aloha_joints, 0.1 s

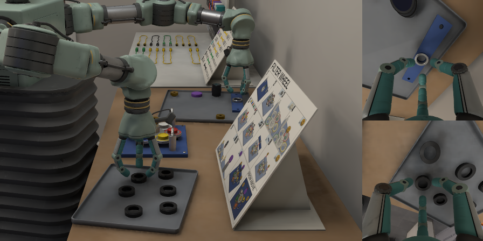R joints 106 50 -119 117 -113 84 -60, 436 -254 36, 0 0 -100, 19 -98 0, 46, tips 0 -31 147, 27 15 147, -27 15 147. L joints 93 40 -103 49 -112 100 44, 622 422 58, 0 0 -100, 40 92 0, 37, tips 0 27 147, 23 -13 146, -22 -13 146. Torso joints 338. Base. Camera 753 -1381 573, -17 93 -33, 98 19 1
[1.631, 0.705, -1.796, 0.858, -1.953, 1.748, 0.760, 0.26, 0.000, 0.027, 0.147, 0.023, -0.013, 0.146, -0.022, -0.013, 0.146, 1.842, 0.867, -2.074, 2.041, -1.966, 1.458, -1.054, 0.32, 0.000, -0.031, 0.147, 0.027, 0.015, 0.147, -0.027, 0.015, 0.147, 0.338, 0.000, 0.000, 0.000]

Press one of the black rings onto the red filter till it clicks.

[1.632, 0.705, -1.796, 0.859, -1.954, 1.748, 0.761, 0.26, 0.000, 0.027, 0.147, 0.022, -0.014, 0.146, -0.022, -0.013, 0.146, 1.809, 0.863, -2.079, 2.036, -1.990, 1.432, -1.035, 0.32, 0.000, -0.031, 0.147, 0.027, 0.016, 0.147, -0.027, 0.016, 0.147, 0.338, 0.000, 0.000, 0.000]
